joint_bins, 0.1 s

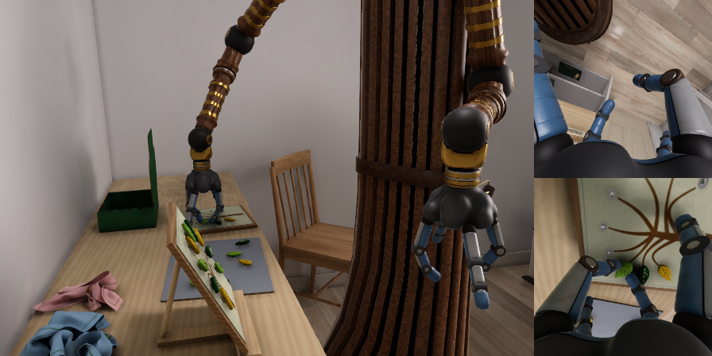R joints 89 59 -144 82 50 -41 -94, 347 -521 39, 0 0 -100, -52 86 0, 19, tips 0 -19 179, 116 0 177, 0 20 178, -115 0 177. L joints 5 -26 18 111 8 -87 -65, 302 395 144, 0 0 -100, -73 68 0, 56, tips 0 38 179, 146 0 157, 0 -38 179, -146 0 158. Torso joints 713. Base. Camera 1084 837 545, -58 -78 -23, -80 60 -3

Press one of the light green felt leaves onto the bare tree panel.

128 127 128 127 128 129 128 6 128 128 128 128 128 128 128 128 128 128 128 128 128 128 128 128 128 128 128 72 128 128 128 128 128 128 128 128 128 128 128 128 128 128 128 128
